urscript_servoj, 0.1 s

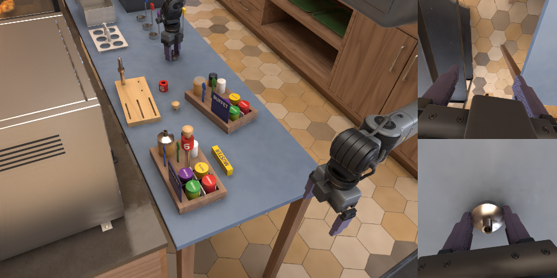R joints 43 57 -114 34 -24 28 -31, 298 -694 17, 0 0 -100, -84 -54 0, 51. L joints -29 -5 10 129 4 -99 -15, 255 298 179, 0 0 -100, 0 -100 0, 94. Torso joints 628. Base. Camera 698 591 851, -30 -64 -71, -92 38 5
servoj([0.7419, 0.9870, -1.9875, 0.5917, -0.4274, 0.4860, -0.5368]) # right
rq_move(116) # right
servoj([-0.5112, -0.0919, 0.1819, 2.2480, 0.0622, -1.7298, -0.2647]) # left
rq_move(0) # left
set_torso([0.628])
set_base([0.000, 0.000, 0.0000])

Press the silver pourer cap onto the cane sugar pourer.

servoj([0.7620, 1.0059, -1.9904, 0.6297, -0.4453, 0.4605, -0.5425]) # right
rq_move(143) # right
servoj([-0.5113, -0.0917, 0.1809, 2.2476, 0.0621, -1.7293, -0.2637]) # left
set_base([0.000, 0.000, 0.0002])
